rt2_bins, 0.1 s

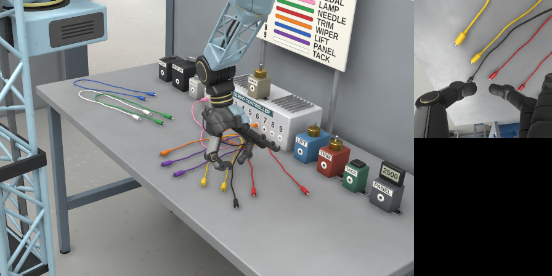R 473 -274 87, 5 -28 -96, 98 -19 11, 23, tips 0 -24 158, 30 125 157, 0 22 160, -30 125 157. Camera -596 -1159 866, 65 61 -45, 70 -72 4

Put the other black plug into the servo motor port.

0 121 118 124 127 129 117 217 128 128 128 128 128 128 128 128 128 128 128 128
